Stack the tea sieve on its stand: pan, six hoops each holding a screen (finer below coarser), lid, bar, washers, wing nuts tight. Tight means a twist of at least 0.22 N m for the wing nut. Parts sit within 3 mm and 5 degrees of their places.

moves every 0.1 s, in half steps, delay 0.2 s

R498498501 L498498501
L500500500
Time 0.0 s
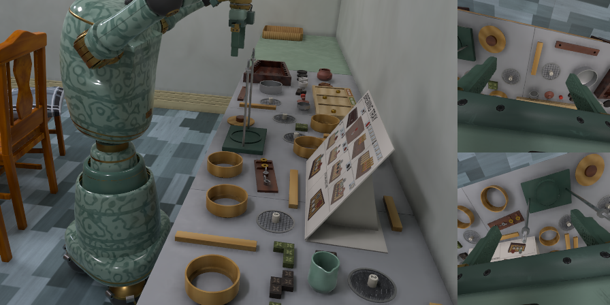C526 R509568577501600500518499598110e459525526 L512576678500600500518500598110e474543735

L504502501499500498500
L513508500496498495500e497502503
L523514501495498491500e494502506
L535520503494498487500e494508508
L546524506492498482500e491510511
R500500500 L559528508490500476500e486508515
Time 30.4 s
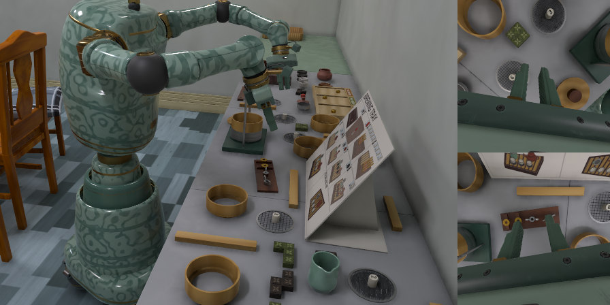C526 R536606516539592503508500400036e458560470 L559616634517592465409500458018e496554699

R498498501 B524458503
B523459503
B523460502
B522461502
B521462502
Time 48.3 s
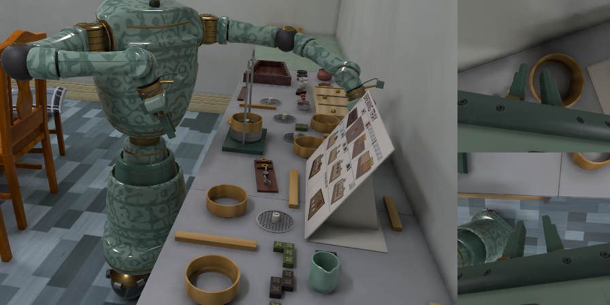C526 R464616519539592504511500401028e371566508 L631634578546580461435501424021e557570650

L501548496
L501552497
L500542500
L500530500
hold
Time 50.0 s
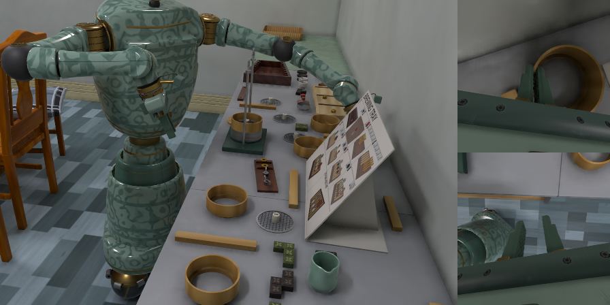C526 R464616519539592504511500401028e371566507 L631646577546580461435500424005e555578645

L452406509500532500500e513440572
L435418513499536503500e508448577
L425432514499538503500
L420444513501540502500
L417452510501540502500
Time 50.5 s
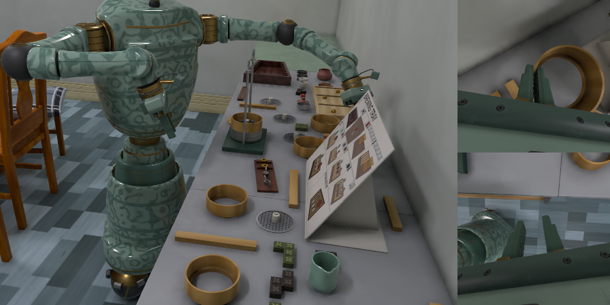C526 R464616519539592504511500401028e371566507 L622624578537579452421500439005e558565660

L416458508501540502500
L416466502501540502500
L415476496501540502500
L415490490499540503500
L413502486498538501500
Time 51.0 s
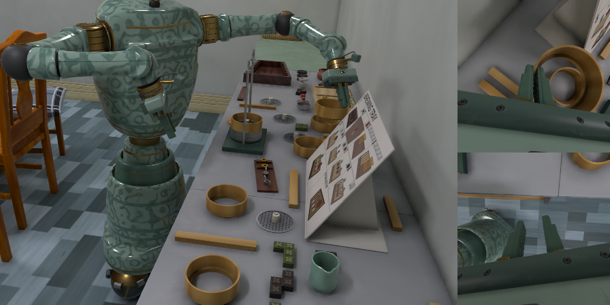C526 R464616519539592504511500401028e371566507 L602612580518580442405500470005e558560674

L414508488500538500500
L413508492501540502500
L413506497501540502500
L410506500501538502500
L408506502501538502500
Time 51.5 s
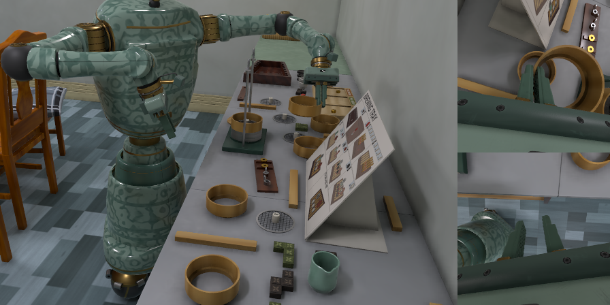C526 R464616519539592504511500401028e371566507 L580612577497580440400500505005e557561678

L406506503498538501500e500500500
L403506506498538501500e499494498
L397506508501538502500e501500496
L394506509501538502500e502502487
L396508509501534502500
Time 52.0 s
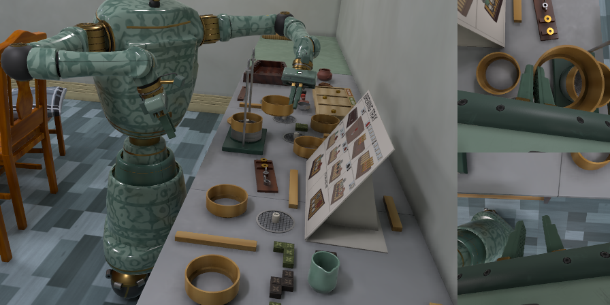C526 R464616519539592504511500401028e371566507 L555614577477579444408500538005e557561678

L414506507500526500500
L439504505500516500500
L468500504501508502500
hold
hold
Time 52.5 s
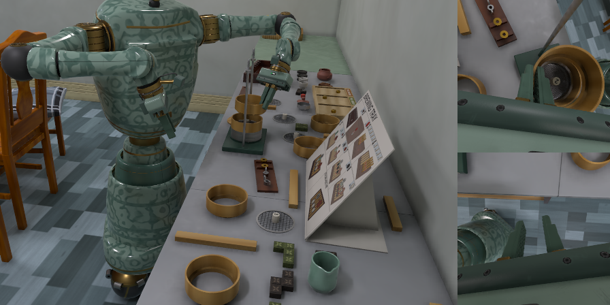C526 R464616519539592504511500401028e372566507 L532616578463580452421500561005e558561676

L500500500
L500502500
L500514500499500498500
L498526501497500499500
L498530501
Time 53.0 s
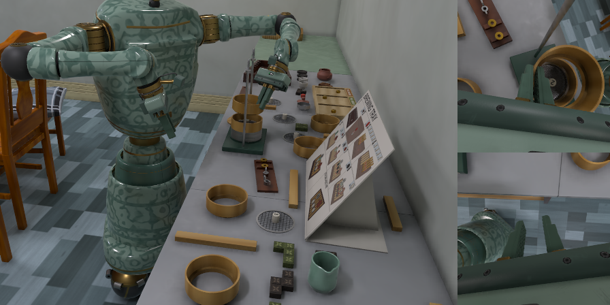C526 R464616519539592504511500401028e371566507 L530616578462579453422499562005e558561675

L501528502
L501524502
L498518501
L498510501
hold
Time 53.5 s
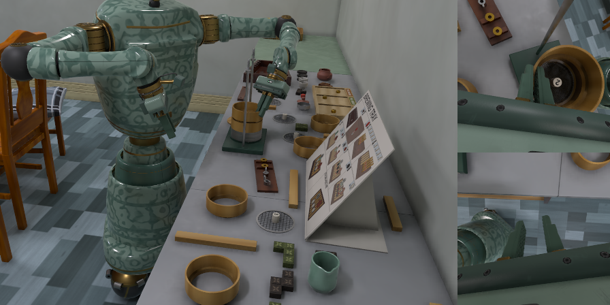C526 R464616519539592504511500401028e371566507 L530623579462579452422500562005e558564675

hold
R500500500
L500500500500500500500
hold
hold
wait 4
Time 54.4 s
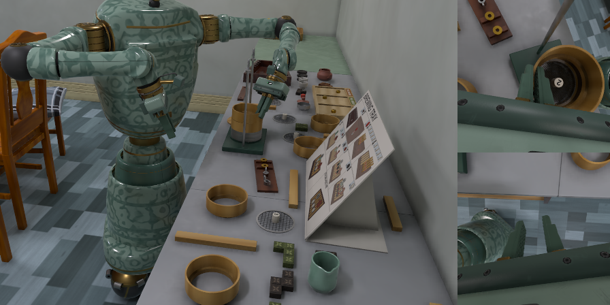C526 R464616519539592504511500401028e371566507 L530624578463579452422501562005e558565675

hold
L500498500500500500514
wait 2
L498500501
hold
L499488503
L499470503
L501456502500502500500
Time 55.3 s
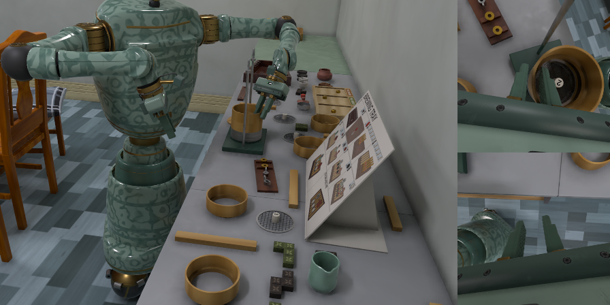C526 R464616519539592504511500401028e371566507 L530624578463579452422501562019e558565675

L506452504502506499500
L523458513503514497500
L545466523505522496500
L558484530507528496500
L559504533506534494500
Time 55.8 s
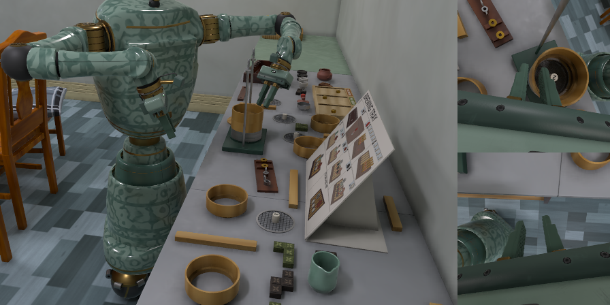C526 R464616519539592504511500401028e371566507 L534613580461581456426501567019e557561676

L555522535506536492500
L549534535508534491518
L544542532507534489500
L541546529505536490500
L543546528505536490500
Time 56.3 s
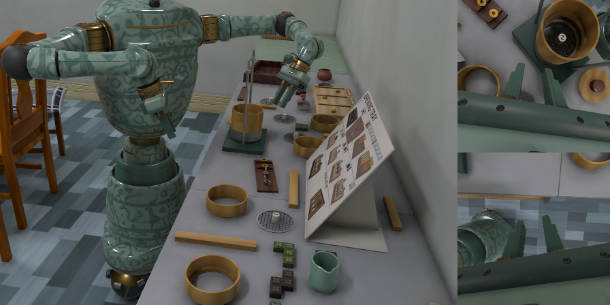C526 R464616519539592504511500401028e371566507 L548617589455585474449500586037e558560674

L545546529505534488500e502498474
L548546531503534489500
L553546533503534489500
L550544530501528491500
L541534522502520493500
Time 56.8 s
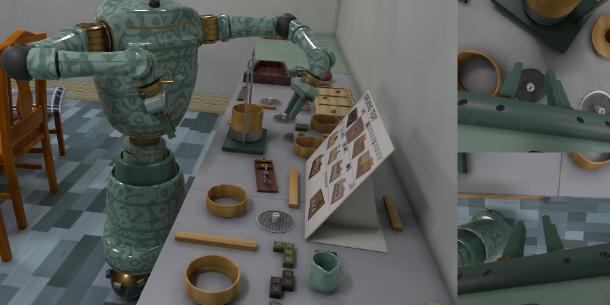C526 R464616519539592504511500401028e371566507 L560630597458590491479500598037e558561668

L526522515501512496500
L510508505
L503500501499502498500
L500498500
hold
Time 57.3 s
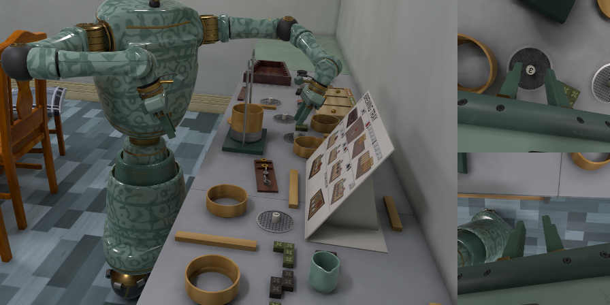C526 R464616519539592504511500401028e371566507 L568637601461592497492500600037e559563664

L498510501
L499526498
L499540498
L499550498
L499548498
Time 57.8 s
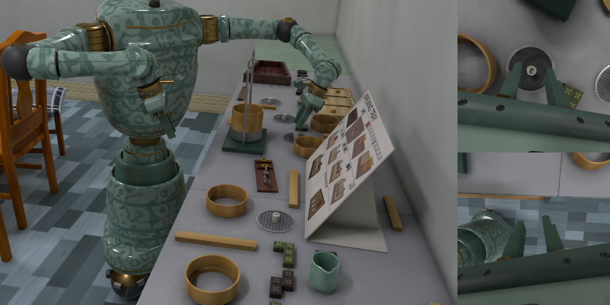C526 R464616519539592504511500401028e371566507 L568640601461592497493500600037e559565664

L499536498
L500518500
hold
hold
L499500503500500500464
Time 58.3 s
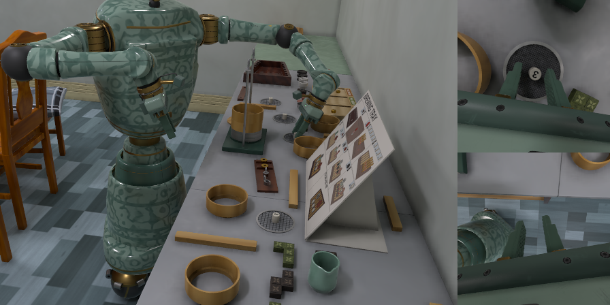C526 R464616519539592504511500401028e371566507 L568650601461592497493500600037e559570661

hold
L500500500
hold
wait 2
L498480501
L498458501
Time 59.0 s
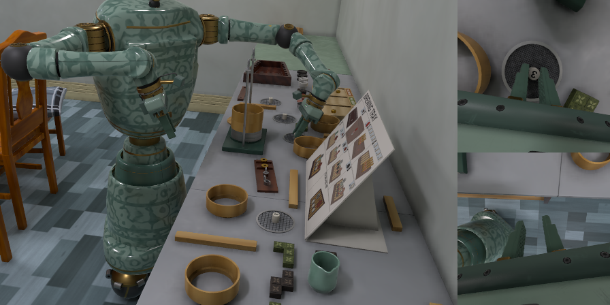C526 R464616519539592504511500401028e371566507 L568650601461592497493500600017e559570661

L492430496
L483412493
L472404486500504500500
L464406480502508499500e495450497
L455408477502512499500e494452489
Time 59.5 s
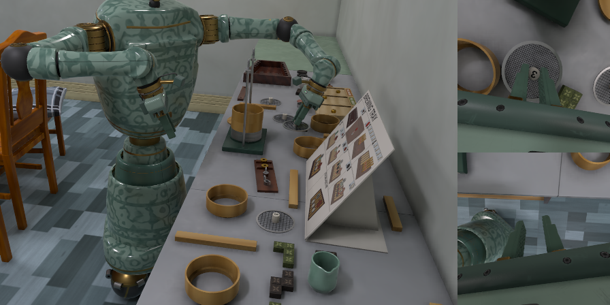C526 R464616519539592504511500401028e371566507 L566634599462592497493500600017e559564664

L446414476501514502500e493454485
L436424472501516502500e493464479
L427436471500516500500e493466477
L416456475500516500500
L407476480500514500500
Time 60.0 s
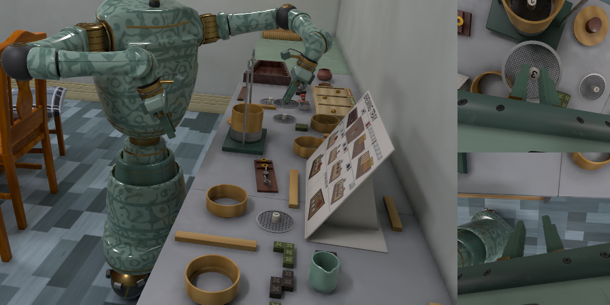C526 R464616519539592504511500401028e371566508 L552612592462592502505500600017e557552662

L405502485501510502500
L408520490501506502500
L427524496
L451518497498500501500
L475510500
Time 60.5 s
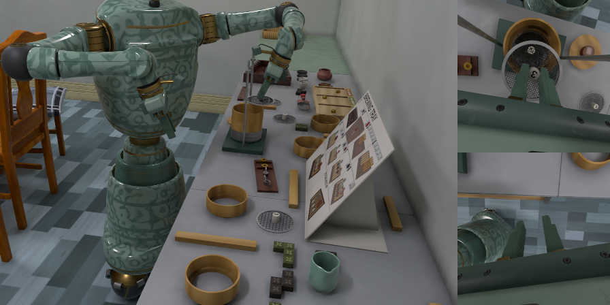C526 R464616519539592504511500401028e371566508 L528610588462592506515499599017e556549656

hold
L498500501
hold
L498502501
L489510504
L478520505499500503500
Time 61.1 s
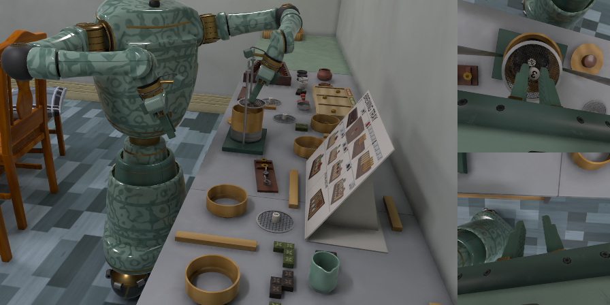C526 R464616519539592504511500401028e371566508 L523612587462592506514500599017e556551655

L482524504
L490526503
L496532501
L499536503
L500534500
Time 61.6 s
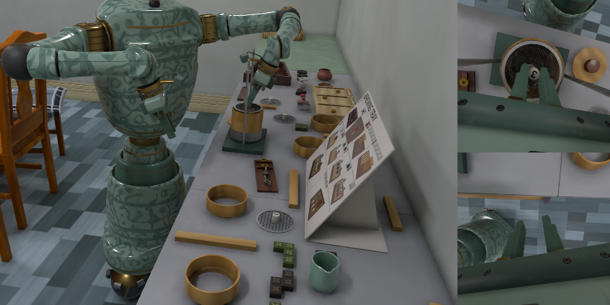C526 R464616519539592504511500401028e371566508 L520617588461592505514501599017e557554654

L501528502
L500514500
L499504503
hold
hold
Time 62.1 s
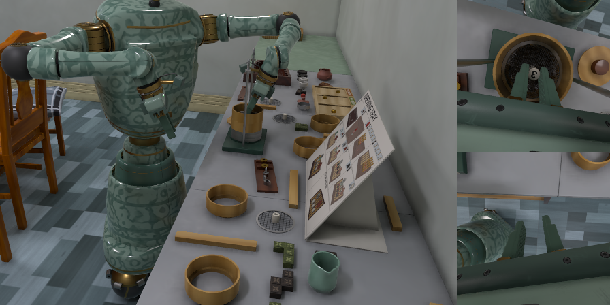C526 R464616519539592504511500401028e371566508 L520625588461592505514501599017e557558654

L500500500
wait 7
L500500500500500500511
hold
hold
L499484503
